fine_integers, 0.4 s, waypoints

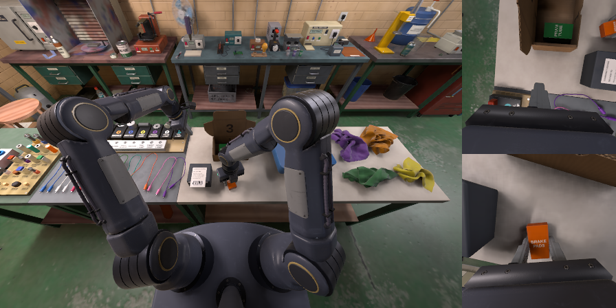R 371 4 15, 0 0 -100, 37 -93 0, 38. L 581 205 130, 7 -26 -96, -100 -4 -7, 0. Base. Head 0 54. Camera 46 1 690, 59 0 -81, 0 -100 0
37064,361,1542,-30841,-5880,40,3814,58126,20525,13008,21494,-20747,3511,0,0,0,0,13,9426

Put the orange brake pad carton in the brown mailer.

37072,341,2196,-30842,-5880,41,2764,58138,20520,12995,21495,-20749,3506,0,11,5,3,-11,9435
